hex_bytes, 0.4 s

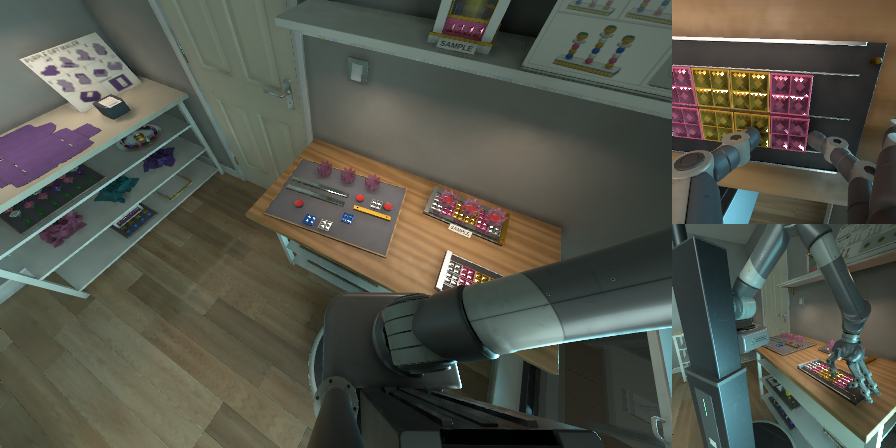R 594 786 169, -11 99 6, 87 13 -48, 56, tips 0 -41 176, 30 121 160, 0 39 178, -30 122 159. Camera 825, 0 85 53, 100 0 0

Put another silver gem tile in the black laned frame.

8057F77F5800800800A0280080080080080D7FF80080F800800800800
